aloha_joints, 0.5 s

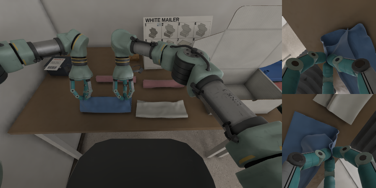R joints 86 -7 -90 52 154 -127 -75, 468 79 77, -45 0 -89, -89 0 45, 5, tips 0 -5 145, 10 8 147, -11 7 147. L joints 93 38 -102 82 -116 127 -1, 468 270 78, -44 6 -89, 90 3 -44, 4, tips 0 5 145, 11 -8 147, -10 -8 147. Torso joints 304. Base. Head 0 50. Camera 104 2 534, 64 0 -77, 0 -100 0
[1.625, 0.663, -1.787, 1.423, -2.031, 2.223, -0.017, 0.03, 0.000, 0.005, 0.145, 0.011, -0.008, 0.147, -0.010, -0.008, 0.147, 1.502, -0.118, -1.571, 0.906, 2.689, -2.210, -1.303, 0.03, 0.000, -0.005, 0.145, 0.010, 0.008, 0.147, -0.011, 0.007, 0.147, 0.304, 0.000, 0.000, 0.000, 0.001, 0.873]

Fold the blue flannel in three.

[1.637, 0.689, -1.796, 1.487, -2.006, 2.265, -0.005, 0.00, 0.000, 0.001, 0.142, 0.010, -0.005, 0.147, -0.010, -0.006, 0.147, 1.510, -0.090, -1.581, 0.998, 2.761, -2.209, -1.235, 0.00, 0.000, -0.002, 0.143, 0.010, 0.006, 0.147, -0.011, 0.005, 0.147, 0.304, 0.000, 0.000, 0.000, 0.001, 0.873]
